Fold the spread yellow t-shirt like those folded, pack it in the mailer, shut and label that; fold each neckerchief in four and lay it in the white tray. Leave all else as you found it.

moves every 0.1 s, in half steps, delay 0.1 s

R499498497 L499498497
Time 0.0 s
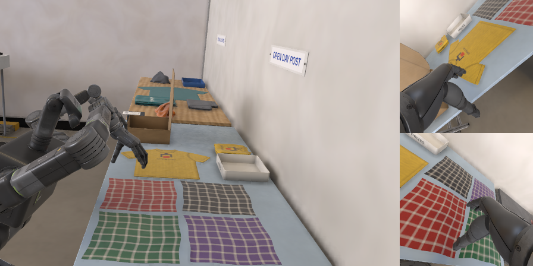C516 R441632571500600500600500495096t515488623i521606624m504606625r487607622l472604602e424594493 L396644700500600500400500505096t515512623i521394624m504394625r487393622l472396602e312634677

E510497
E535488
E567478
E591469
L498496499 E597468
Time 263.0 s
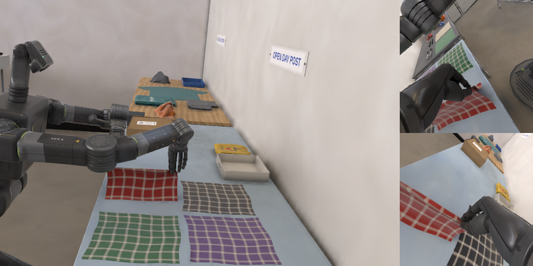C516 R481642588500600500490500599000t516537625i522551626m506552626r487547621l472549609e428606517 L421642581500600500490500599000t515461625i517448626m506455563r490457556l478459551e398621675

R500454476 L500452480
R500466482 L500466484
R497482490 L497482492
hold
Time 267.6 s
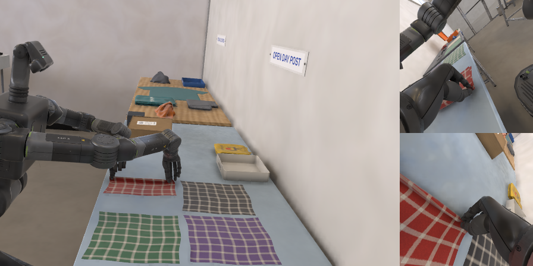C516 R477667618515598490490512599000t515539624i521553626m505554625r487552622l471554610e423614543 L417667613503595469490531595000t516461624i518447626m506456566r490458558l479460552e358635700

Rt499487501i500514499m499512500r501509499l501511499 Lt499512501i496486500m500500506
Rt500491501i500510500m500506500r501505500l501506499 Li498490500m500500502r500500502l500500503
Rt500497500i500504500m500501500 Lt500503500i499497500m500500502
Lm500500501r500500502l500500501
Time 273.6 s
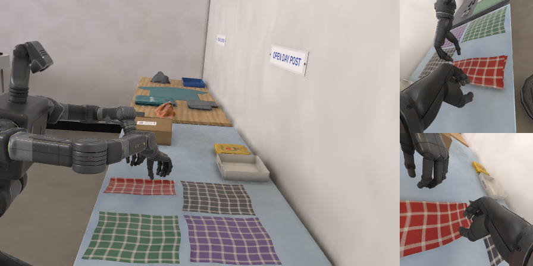C516 R464654595499599513553490584030t515525624i521569625m504570625r488569622l472572609e424600495 L434654625495599489431505572025t515471623i521432625m504430625r487430622l473428609e366624701

R467506467501530506500 L530506479496472502500
R469506471503530506500 L528506479496470502500
R470508477503528508500 L526506479498470502500
R472510483503528508500 L524510478496472502500
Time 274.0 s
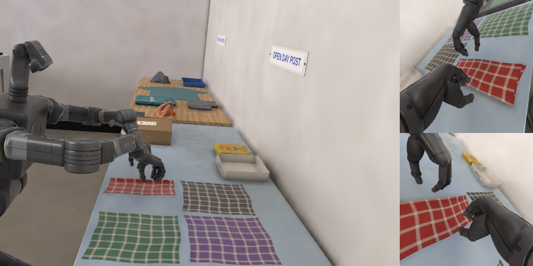C516 R458655588498599515569491572030t515525624i521569625m504570625r488569622l472572609e422598488 L441655622496599485418505556030t515475624i521430625m504431625r487430622l473428609e370626698

R475510489501528506500 L524510478496472502500
R476520498503530506500 L520518482496470500500
R477526508503528506500 L516524481498472500500
R483526512504524504500e510518519 L510528485498478500500
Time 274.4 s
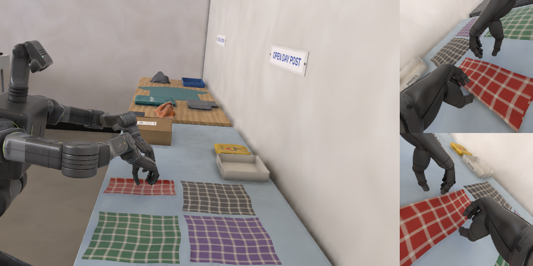C516 R453658586496598517582493556030t515525624i521569625m504570625r488569622l472572609e421601486 L446658618498598481408506538030t515475624i521430625m504431625r487430622l473428609e374629695

R489520513504516502500 L507520487498484500500
R495512508502510500500 L503512494498490498500
R496502504
hold
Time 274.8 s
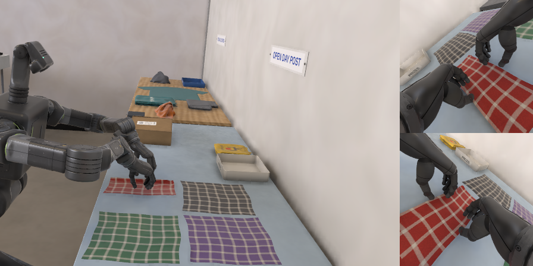C516 R451663589496598520589494545030t515525624i521569625m504570625r488569622l472572609e423604489 L448663616501598480404506527030t515475624i521430625m504431625r487430622l473428609e376633693

hold
hold
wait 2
R498500498
L500498500
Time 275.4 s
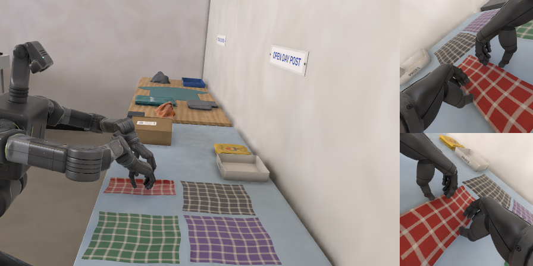C516 R450663589497598520589494545030t515525624i521569625m504570625r488569622l472572609e423604490 L448663616501598480404507526030t515475624i521430625m504431625r487430622l473428609e375633693

R498500498
hold
hold
R498510504500510500500 L498508496500490500500
R497520508500518500500 L497520494500482500500
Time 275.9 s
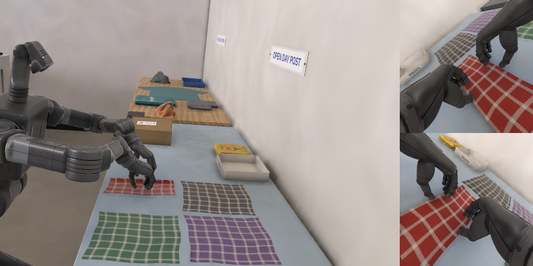C516 R451663589497598520589494545030t515525624i521569625m504570625r488569622l472572609e423604489 L448663616501598480404507526030t515475624i521430625m504431625r487430622l473428609e375633693

R497526510500518500500 L497526492500480502500e505512490
R498520504500512500500 L498522496502486500500
R498518500500508500500 L498518498
R498516498 L496516498500498500500
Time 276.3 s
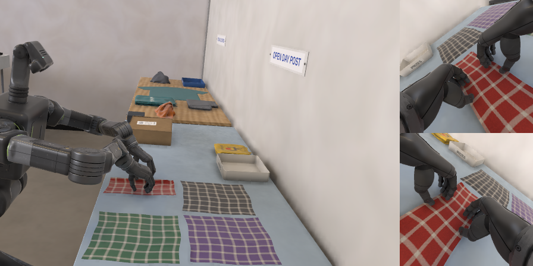C516 R450667590499598520593494535030t515525624i521569625m504570625r488569622l472572609e424608493 L448667615503598480401506515030t515475624i521430625m504431625r487430622l473428609e376635691

R498510500 L498508498
hold
hold
Rt500502500i500499500m500498500r500497500l500497500 Lt500498500i500502500m500502500r500503500l500502500
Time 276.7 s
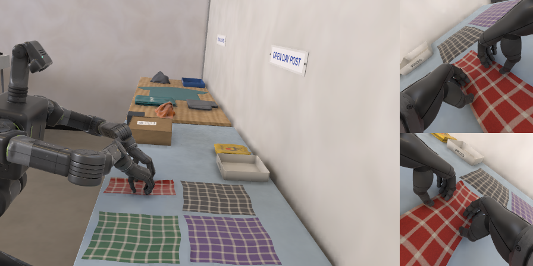C516 R450669590499598520594494533029t515525624i521569625m504570625r488569622l472572609e424609494 L448669615503598480401506514030t515475624i521430625m504431625r487430622l473428609e376636691

Rt500504500i500497500m500496500r500495500l500495500 Lt500496500i500504500m500504500r500505500l500505500
Rr500495500l500495500 Li500504500m500504500r500505500
Rt500503500i500497500m500496500r500495500l501495500 Lt500497500i500504500m500504500r500506500l500505500
Rt499503501i500497501m500496501r500495500l501495500 Lt500497500i500504500m500504500r500505500l500505500
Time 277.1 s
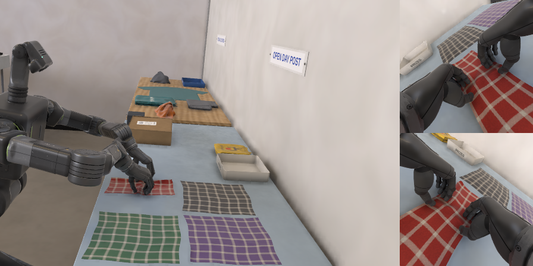C516 R450669590499598520594494534023t516528624i521567625m504566625r488564622l472567609e424609494 L448669615503598480401506514022t516472624i521434625m504434625r487435622l473432609e376636691

Ri500497501r500495500l500495500 Li500504500m500504500r500506500l500505500
Rt499503500i500495500m500496501r500495500l500496500 Lt499497500i500504500m500504500r500506500l500505500
Rt499506499i500493499m500495500r500495500l500496500 Lt499497500i500504500m500504500r500506500l500505500
Rt499506500i500494500m500495500r500495500l500495500 Lt499496500i500505500m500504500r500506500l500506500
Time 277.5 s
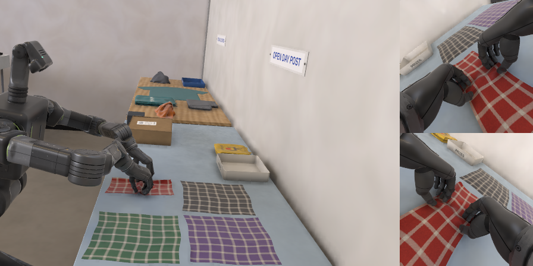C516 R450669590499598520594494534015t515531625i521562626m504561625r488558622l472561609e424609494 L448669615504598480401507514015t516469624i521439625m504439625r487442622l472439609e376636691

Ri500495500m500496500r500495500l500495500 Lt500496500i500505500m500504500r500506500l500506500
Rt500504500i500495500m500496501r500495500l500495500 Lt500496500i500505500m500504500r500506500l500506500
Rt500506500i500494500m500496501r500495500l500495500 Lt500496500i500505500m500504500r500506500l500506500
Ri500494500m500496501r500495500l500495500 Lt500496500i500505500m500505500l500506500
